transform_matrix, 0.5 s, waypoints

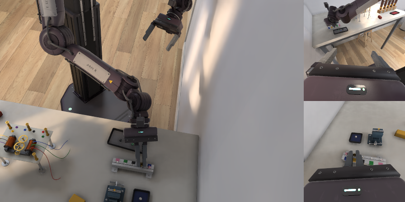R 655 -353 45, 62 -53 -58, -65 -76 0, 9. L 353 41 159, 14 -87 -47, -99 -9 -13, 110. Camera 879 -677 888, -35 51 -78, 73 67 11
right matrix: 0.438 -0.651 0.620 0.655 -0.380 -0.759 -0.528 -0.353 0.814 -0.004 -0.580 0.045; gripper: 0.009
left matrix: -0.071 -0.987 0.142 0.353 -0.479 -0.091 -0.873 0.041 0.875 -0.130 -0.467 0.159; gripper: 0.110

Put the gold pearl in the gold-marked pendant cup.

right matrix: 0.439 -0.651 0.620 0.656 -0.381 -0.759 -0.527 -0.354 0.814 -0.005 -0.581 0.045; gripper: 0.000
left matrix: -0.072 -0.987 0.143 0.353 -0.480 -0.091 -0.873 0.041 0.874 -0.131 -0.467 0.159
